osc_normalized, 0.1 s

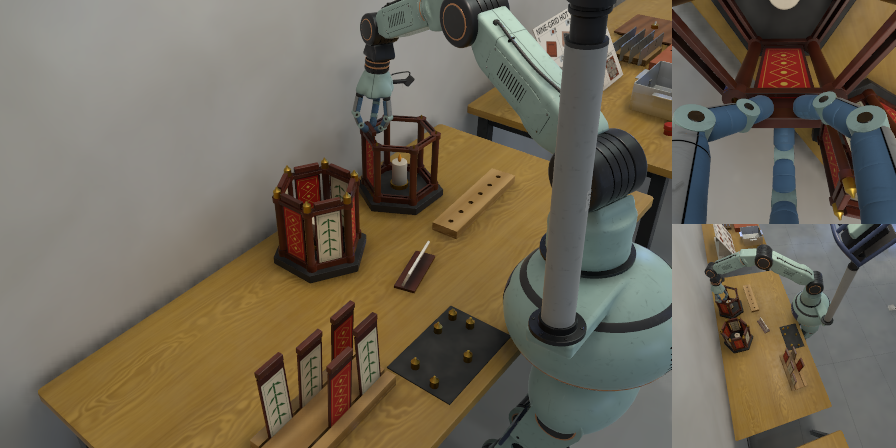R 636 -179 219, 5 9 -99, -49 87 5, 17, tips 0 -18 145, 15 8 145, -12 7 147. Base. Camera -372 1038 1069, 55 -59 -59, -75 -66 -4

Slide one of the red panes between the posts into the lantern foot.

[0.000, 0.000, 0.000, 0.000, 0.000, 0.000, 0.97, 0.000, 0.000, 0.000, 0.000, 0.000, 0.000, 0.000, 0.000, 0.000, 0.000, 0.000, 0.000]
